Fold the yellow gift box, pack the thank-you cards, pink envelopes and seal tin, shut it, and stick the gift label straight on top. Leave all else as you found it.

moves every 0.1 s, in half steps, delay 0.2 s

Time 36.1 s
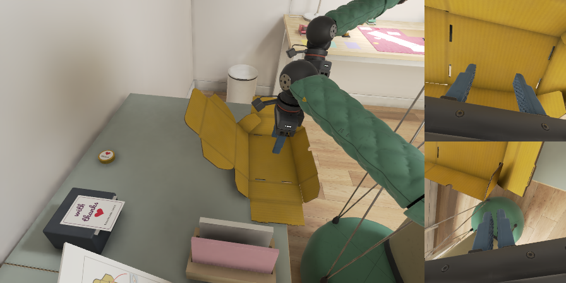C541 R580620434489591459459534585012e683554535 L551631393493600507512494599058e617588280

R456500448516464504500 L468488444518498504500
R454500447516466504510 L463492441518498504489
R456502448516466504500 L463498441518500504500
R456500448514466505511 L463498441520500505489
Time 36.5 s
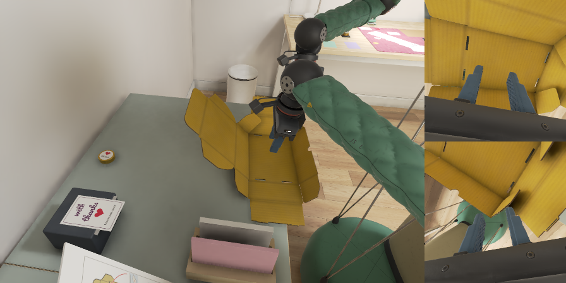C541 R570621424496594467438524575033e665562527 L545625383491598518511483598038e619585268

R454500450514466505500 L465498441520498505500
R454500450516466504508 L462496438518498504492
R458508454516466504500 L463498441518498504500
R463518458516466504500 L461500442518498504494
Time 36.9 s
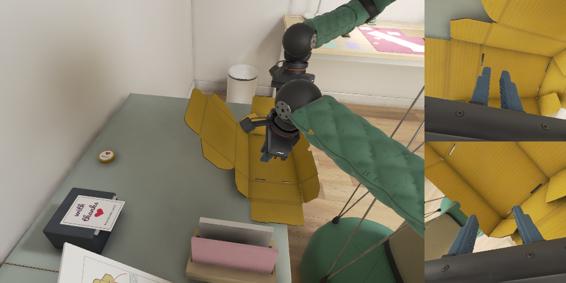C541 R560621413500597476420514559054e647568518 L537624371488594531511470595016e623581256

R476540471514466505500 L458504454520498503500
R484558482514466505500 L453510465518498501500
R494574492516466504500 L449518481516500501500
R497580494514468505503 L449522495514500500500
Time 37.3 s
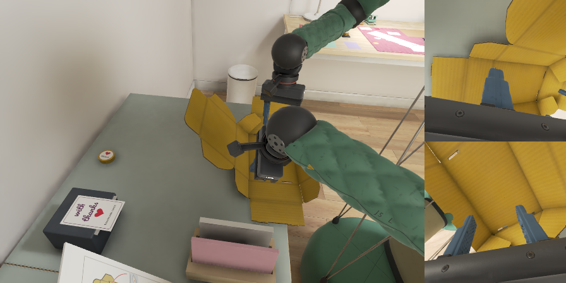C541 R553626405502599488408506539062e632569509 L529625360486589544511458590000e626576247

R497574497511474506500 L460520500511500500500
R497562500509480503500 L472516503508500500500
R501546499 L485518510
R503534500501496501500 L492528520
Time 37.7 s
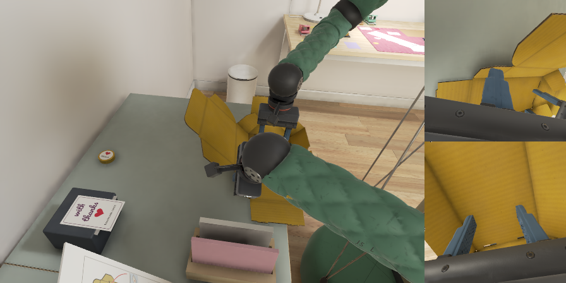C541 R551642403500600498401501517065e627571504 L518630357486584553511448585000e623576248

R504518501 L496542530
R503510503 L495548537
L495544531
L493532521
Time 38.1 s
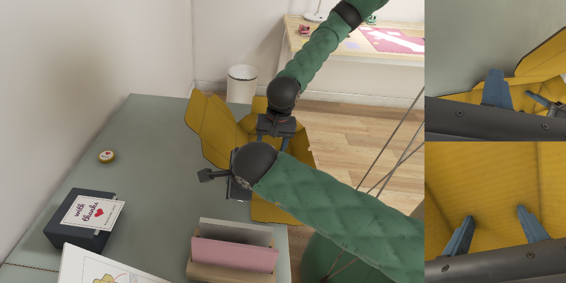C541 R551649403500600500401500512065e626571502 L516636361486583554511447584000e622578253

L497516511
hold
hold
hold
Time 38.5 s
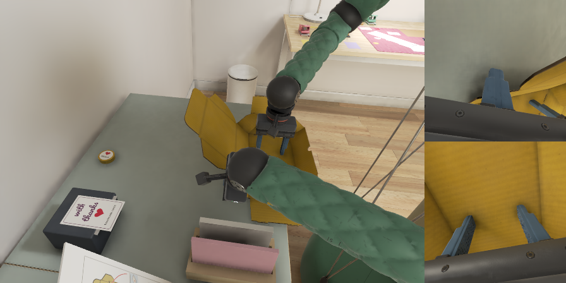C541 R551649403500600500401500512065e626571502 L514644365486583554511447584000e620581258

hold
hold
hold
L501496501
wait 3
L525496486493500493500
L548494474489504486500
L561488478484508482500
